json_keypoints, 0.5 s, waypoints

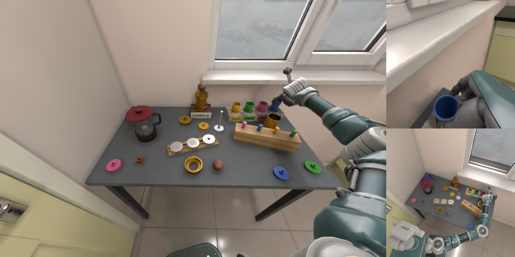R 651 -647 115, 62 1 -79, 2 -100 -1, 28, tips 15 16 125, 15 75 126, 7 44 72, -10 41 64, -21 39 58. Base. Head -13 44. Camera 133 -24 517, 70 -16 -70, -22 -97 0
{"arm": {"points": [576.8, -649.1, 209.4, 650.3, -623.2, 115.0, 651.1, -671.5, 114.8], "thumb": [14.8, 15.8, 124.7], "index": [15.0, 74.6, 125.9], "middle": [6.6, 43.5, 72.3], "ring": [-9.9, 40.8, 64.3], "little": [-21.4, 39.2, 58.3]}, "base": [0.0, 0.0, 0.000], "head": [-0.226, 0.769]}

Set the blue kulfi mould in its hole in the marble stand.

{"arm": {"points": [576.9, -648.3, 186.7, 650.6, -624.1, 92.4, 651.3, -669.0, 92.1], "thumb": [14.9, 18.3, 124.5], "index": [15.4, 71.6, 125.5], "middle": [6.6, 43.6, 71.7], "ring": [-10.0, 40.8, 63.7], "little": [-21.1, 39.3, 58.1]}, "base": [0.1, -0.1, 0.000]}
